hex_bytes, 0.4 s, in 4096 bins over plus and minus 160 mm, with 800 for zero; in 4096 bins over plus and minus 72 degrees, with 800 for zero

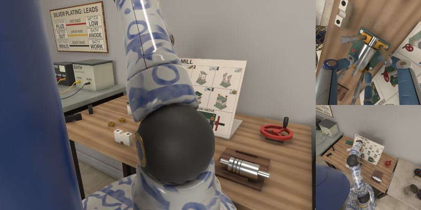R -3 281 752, -10 99 -13, 57 16 81, 55, tips 0 -35 146, 30 17 147, -31 18 147. Base. Camera 383, -1 33 94, 100 4 0

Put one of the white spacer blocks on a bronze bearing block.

8037D26CB8008008009068007D48008308167FF7DD8167FF800800800
